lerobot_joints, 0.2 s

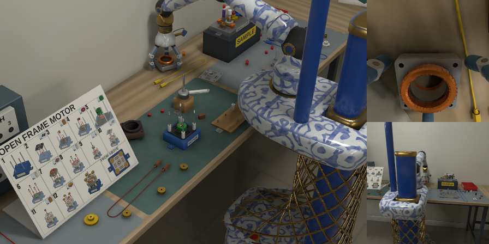R joints 4 67 3 60 -3 54 -128, 664 -23 29, -1 0 -100, -61 79 0, 106, tips 0 -61 146, 53 31 146, -53 31 146. Torso joints 580. Base. Camera -641 1498 1257, 49 -62 -61, -78 -62 0
{"j1.pos": 3.6, "j2.pos": 66.5, "j3.pos": 2.7, "j4.pos": 59.6, "j5.pos": -3.1, "j6.pos": 54.2, "j7.pos": -128.1, "grip.pos": 75, "thumb_x.pos": 0.0, "thumb_y.pos": -61.1, "thumb_z.pos": 146.2, "index_x.pos": 52.6, "index_y.pos": 30.8, "index_z.pos": 146.3, "middle_x.pos": -52.5, "middle_y.pos": 30.7, "middle_z.pos": 146.3, "t1.pos": 580.2, "forward.pos": 0.0, "left.pos": 0.0, "turn_left.pos": 0.0}

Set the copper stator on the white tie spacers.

{"j1.pos": 3.5, "j2.pos": 66.4, "j3.pos": 2.7, "j4.pos": 59.7, "j5.pos": -3.0, "j6.pos": 54.2, "j7.pos": -128.1, "grip.pos": 66, "thumb_x.pos": 0.0, "thumb_y.pos": -54.1, "thumb_z.pos": 146.2, "index_x.pos": 47.6, "index_y.pos": 27.8, "index_z.pos": 146.3, "middle_x.pos": -47.5, "middle_y.pos": 27.7, "middle_z.pos": 146.3, "t1.pos": 580.2, "forward.pos": 0.2, "left.pos": 0.2, "turn_left.pos": 0.0}
